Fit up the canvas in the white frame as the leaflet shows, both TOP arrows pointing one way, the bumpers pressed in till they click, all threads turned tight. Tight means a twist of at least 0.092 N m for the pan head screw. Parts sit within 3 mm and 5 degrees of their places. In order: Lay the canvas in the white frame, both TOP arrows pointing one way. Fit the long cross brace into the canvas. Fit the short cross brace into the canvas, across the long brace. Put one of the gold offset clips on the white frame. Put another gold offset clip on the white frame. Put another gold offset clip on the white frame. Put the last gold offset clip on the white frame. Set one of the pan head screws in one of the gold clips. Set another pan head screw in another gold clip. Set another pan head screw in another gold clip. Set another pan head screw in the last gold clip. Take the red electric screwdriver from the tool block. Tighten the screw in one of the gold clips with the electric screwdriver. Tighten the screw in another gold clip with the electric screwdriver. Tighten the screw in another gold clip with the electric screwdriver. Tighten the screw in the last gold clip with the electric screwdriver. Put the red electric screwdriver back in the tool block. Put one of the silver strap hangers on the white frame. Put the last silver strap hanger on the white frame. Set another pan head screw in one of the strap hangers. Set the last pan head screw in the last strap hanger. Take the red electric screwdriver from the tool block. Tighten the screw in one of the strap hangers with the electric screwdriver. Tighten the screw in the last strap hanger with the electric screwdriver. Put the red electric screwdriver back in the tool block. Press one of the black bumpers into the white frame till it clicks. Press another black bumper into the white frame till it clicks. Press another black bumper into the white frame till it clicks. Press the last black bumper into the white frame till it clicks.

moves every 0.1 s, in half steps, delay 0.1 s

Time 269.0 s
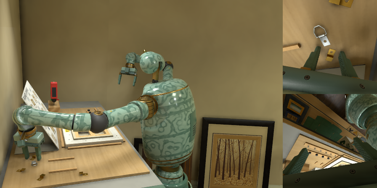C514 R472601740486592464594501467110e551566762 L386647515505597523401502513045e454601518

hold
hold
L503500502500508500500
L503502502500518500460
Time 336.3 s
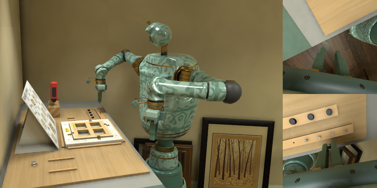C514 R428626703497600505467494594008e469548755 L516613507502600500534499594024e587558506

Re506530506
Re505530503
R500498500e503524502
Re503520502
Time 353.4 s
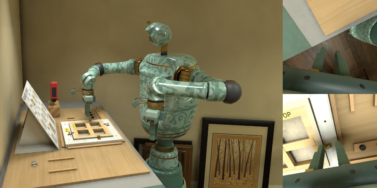C514 R420631639499600498467501594027e426570707 L516613507502600500534499594024e587558506

R525504626
R522506627
R521510626
R516514626
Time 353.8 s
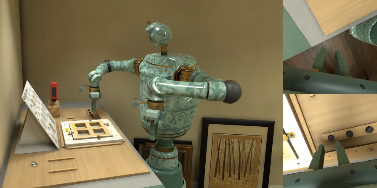C514 R425633665499600499467501594027e438567732 L516613507502600500534499594024e587558506

R516520623
R513524612
R511528592501500498500
R506532557
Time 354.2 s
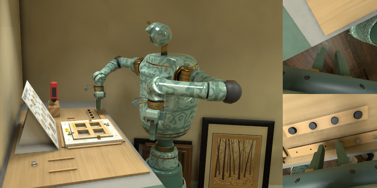C514 R429638691499600499467501594027e460559752 L516613507502600500534499594024e587558506

R503534527
R500522507
hold
hold
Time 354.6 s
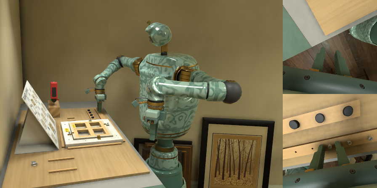C514 R429643695500600499467501595027e462559752 L516613507502600500534499594024e587558506

R502498501
R500498500500500500473
hold
hold
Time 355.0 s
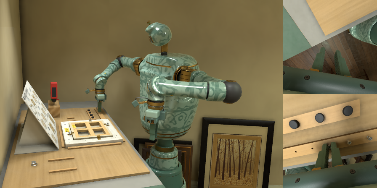C514 R429643695500600499467501595008e461559752 L516613507502600500534499594024e587558506

hold
R502498501
R502486501
R501474498
R502470485
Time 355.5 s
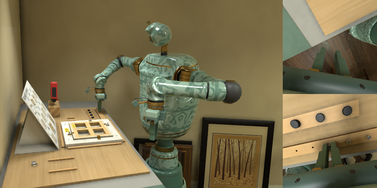C514 R429641695499600499467501595008e462558753 L516613507502600500534499594024e587558506

R506474466
R512480433
R516482402
R519482381498500499500
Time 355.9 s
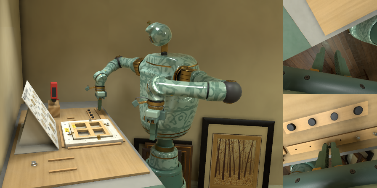C514 R431635681500600499467500595008e454562747 L516613507502600500534499594024e587558506

R520484375
R521484373e411534399
R521484371e416526387
R521486371497500501500e428522378
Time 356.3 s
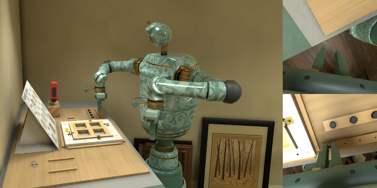C514 R435632658500600499467501595008e439568733 L516613507502600500534499594024e587558506

R523488370
R523490370497500498500
R522492369
R521498371
